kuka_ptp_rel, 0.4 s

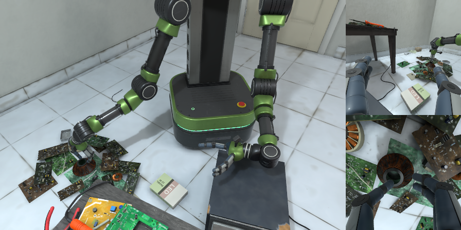R joints 63 22 56 -36 -54 -117, 281 -733 92, 0 0 -100, 36 93 0, 39, tips 0 -29 145, 12 27 146, -12 27 146. L joints -14 21 60 83 -105 -12, 534 -135 321, 17 -98 -4, -98 -17 -7, 126, tips 0 75 145, 12 -74 147, -12 -74 147. Torso joints 20. Camera 1101 -310 1063, -75 5 -66, 10 99 -3

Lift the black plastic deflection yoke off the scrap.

R: PTP_REL {A1 -0.07, A2 5.73, A3 -16.54, A4 -6.84, A5 8.10, A6 9.94}
R: GRIP(39.2)
